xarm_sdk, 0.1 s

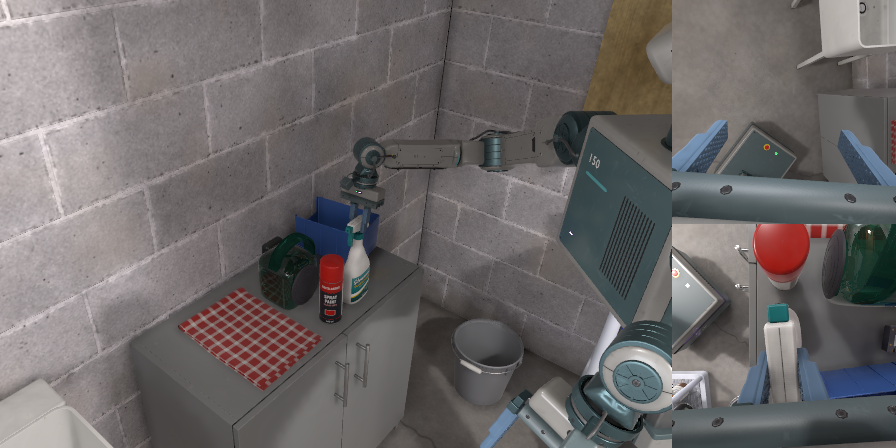R 475 -540 246, 11 14 -98, 79 -62 0, 24. L 413 384 488, 31 -5 -95, 54 -81 22, 110. Camera 689 735 1074, -10 -84 -54, -99 10 3
right.set_servo_cartesian([475.3, -539.7, 245.7, -179.9, -10.0, 51.7])
right.set_gripper_position(184)
left.set_servo_cartesian([413.4, 383.6, 487.9, 166.8, -13.1, 36.7])
left.set_gripper_position(850)

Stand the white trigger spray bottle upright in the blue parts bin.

right.set_servo_cartesian([474.3, -539.8, 249.5, -179.9, -9.9, 51.7])
right.set_gripper_position(0)
left.set_servo_cartesian([413.4, 383.4, 488.0, 166.7, -13.2, 36.7])
